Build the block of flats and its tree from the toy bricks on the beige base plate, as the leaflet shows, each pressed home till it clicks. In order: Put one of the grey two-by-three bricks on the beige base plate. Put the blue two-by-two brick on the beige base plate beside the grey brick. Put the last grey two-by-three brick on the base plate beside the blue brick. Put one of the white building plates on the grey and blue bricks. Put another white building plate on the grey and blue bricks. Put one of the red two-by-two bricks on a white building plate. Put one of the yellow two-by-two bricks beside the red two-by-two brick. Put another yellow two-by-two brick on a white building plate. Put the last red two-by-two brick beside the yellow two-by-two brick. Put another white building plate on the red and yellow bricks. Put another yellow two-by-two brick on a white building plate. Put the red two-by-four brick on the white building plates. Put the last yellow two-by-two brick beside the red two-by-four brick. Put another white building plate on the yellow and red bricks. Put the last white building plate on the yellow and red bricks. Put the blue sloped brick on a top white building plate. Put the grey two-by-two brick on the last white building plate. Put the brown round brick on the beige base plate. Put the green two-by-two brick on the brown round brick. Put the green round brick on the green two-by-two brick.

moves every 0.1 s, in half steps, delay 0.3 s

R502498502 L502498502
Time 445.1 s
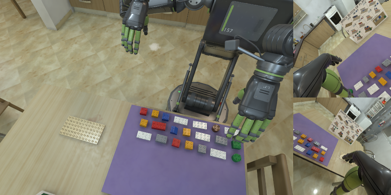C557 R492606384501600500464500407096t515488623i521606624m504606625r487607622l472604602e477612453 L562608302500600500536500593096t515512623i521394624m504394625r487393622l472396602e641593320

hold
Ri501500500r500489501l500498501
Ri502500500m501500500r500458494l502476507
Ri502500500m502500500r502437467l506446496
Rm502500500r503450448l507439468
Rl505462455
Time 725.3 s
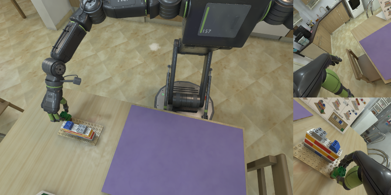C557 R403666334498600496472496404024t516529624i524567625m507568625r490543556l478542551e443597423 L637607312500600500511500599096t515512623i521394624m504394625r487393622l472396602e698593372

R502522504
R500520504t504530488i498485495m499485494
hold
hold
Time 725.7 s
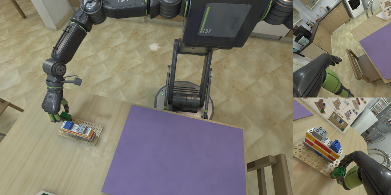C557 R403667334498600496472496404024t516529624i523567625m507568624r490543556l478542551e443597422 L637607313500600499511501599096t515512623i521394624m504394625r487393622l472396602e698593372

hold
R502510502t502516495i499492498m500492497
R502504502t500501500i500500501m500499500
R502500502t500498500i500502500m500502500
R502498504500500500500t500496500i500504500m500504500
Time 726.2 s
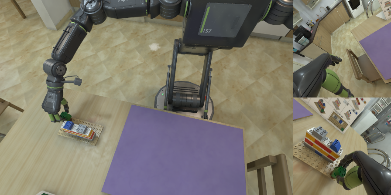C557 R403667334498600496472496404024t516529624i524567625m506568624r490543556l478542551e443598422 L637607313500600499511501599096t515512623i521394624m504394625r487393622l472396602e698593372

R502496504t500493500i500506499m500506500r500499502l500499501
R502492502t500492501i500506500m500506501r500500504l501497503
R502482500t500495501i500502501m500502501r500499504l500499504
R500472502m500499500r500497504l500499503
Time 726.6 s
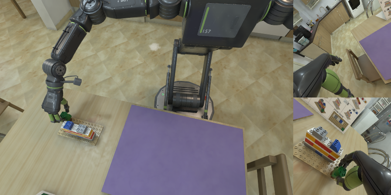C557 R403667334498600497472497404031t515526624i524570625m507572624r490543556l478542551e443597422 L637607312500600500511500599096t515512623i521394624m504394625r487393622l472396602e698593372

R503454506i500499500m500498500r500497504l500501504
R505436511t500495500i500505500m500504500r500499505l501499504
R510432537t500490500i500511500m500510501l501499504
R517434562m500509500r500500502
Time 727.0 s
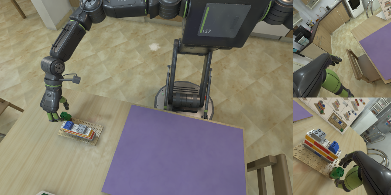C557 R403663334498600497472497404040t515519625i524574626m507575625r490541561l478540555e443597423 L637607312500600500511500599096t515512623i521394624m504394625r487393622l472396602e698593372

R519440576r500500501
R521446578
R521454572
R517462560e515492559
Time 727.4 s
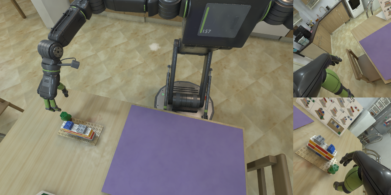C557 R406649344498600497472496404058t515510625i524584626m507583625r490540565l479539559e443592434 L637607312500600500511500599096t515512623i521394624m504394625r487393622l472396602e698593372

R513472543
R509482525
R505492511
hold
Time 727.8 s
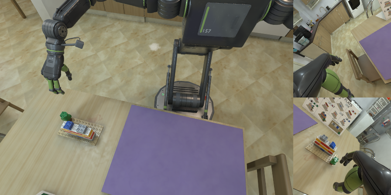C557 R409640358498600496472496404060t515509625i524584626m507584625r490540566l479539560e446588451 L637607313500600499511501599096t515512623i521394624m504394625r487393622l472396602e698593372

hold
hold
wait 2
R502498498
hold
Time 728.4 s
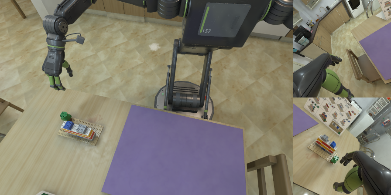C557 R410639361498600497472496404060t515509625i524584626m507584625r490540566l479539560e448588454 L637607312500600500511500599096t515512623i521394624m504394625r487393622l472396602e698593372

hold
hold
hold
hold
hold
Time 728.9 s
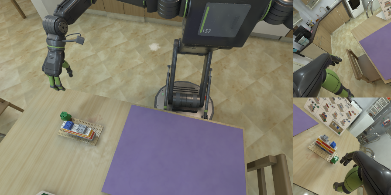C557 R410639360498600497472497404060t515509625i524584626m507584625r490540566l479539560e448588454 L637607312500600500511500599096t515512623i521394624m504394625r487393622l472396602e698593372

hold
hold
hold
hold
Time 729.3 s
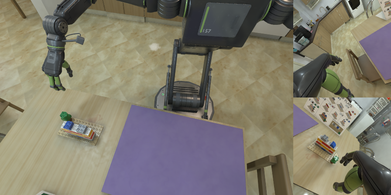C557 R410639360498600497472497404060t515509625i524584626m507584625r490540566l479539560e448588454 L637607312500600499511500599096t515512623i521394624m504394625r487393622l472396602e698593372

hold
hold
hold
hold
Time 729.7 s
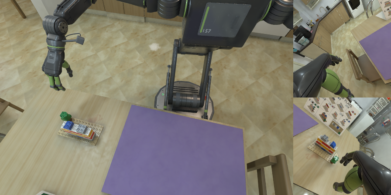C557 R410639360498600497472497404060t515509625i524584626m507584625r490540566l479539560e448588454 L637607312500600499511500599096t515512623i521394624m504394625r487393622l472396602e698593372

done
